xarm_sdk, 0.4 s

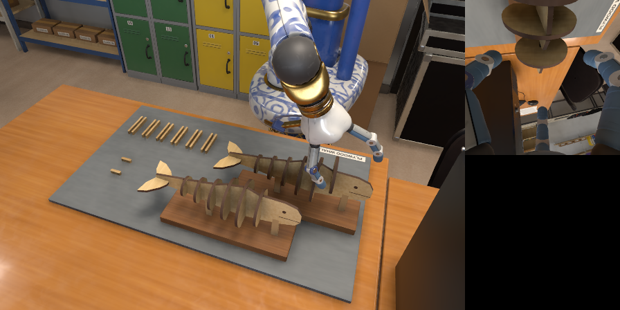R 488 318 200, -30 36 -88, -89 22 39, 117, tips 0 -66 146, 57 33 146, -58 34 147. Base. Camera 1045 424 686, -62 -41 -67, -55 84 -1
arm.set_servo_cartesian([487.6, 318.3, 199.7, 155.9, 15.0, -110.3])
arm.set_gripper_position(699)
arm.move_thumb(0.0, -65.7, 146.4)
arm.move_index(57.5, 33.1, 146.4)
arm.move_middle(-58.4, 33.6, 146.5)
base.move(0.0, 0.0, 0.0)

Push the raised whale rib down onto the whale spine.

arm.set_servo_cartesian([478.9, 329.7, 172.3, 156.4, 15.6, -110.1])
arm.set_gripper_position(619)
arm.move_thumb(0.0, -63.2, 146.4)
arm.move_index(51.2, 29.5, 146.9)
arm.move_middle(-52.0, 30.0, 147.0)
base.move(0.0, -0.1, 0.0)
